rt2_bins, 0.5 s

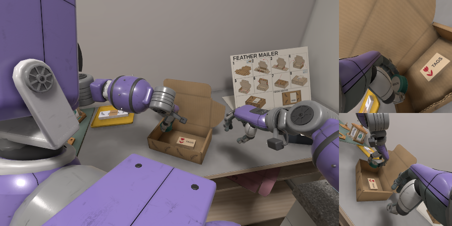R 498 -227 174, 19 28 -94, 54 77 34, 35, tips 15 22 124, 24 72 125, 7 72 125, -10 40 66. L 539 39 102, 0 34 -94, -100 -1 0, 45, tips 15 -17 124, 24 -76 125, 6 -78 125, -10 -43 57. Base. Camera 45 -249 558, 72 40 -57, 43 -90 -7

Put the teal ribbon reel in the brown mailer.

0 128 128 128 128 128 128 162 128 128 128 128 128 128 128 128 128 128 128 128 136 128 87 128 128 128 176 128 128 128 128 128 128 128 128 128 128 128 128 128 128 128
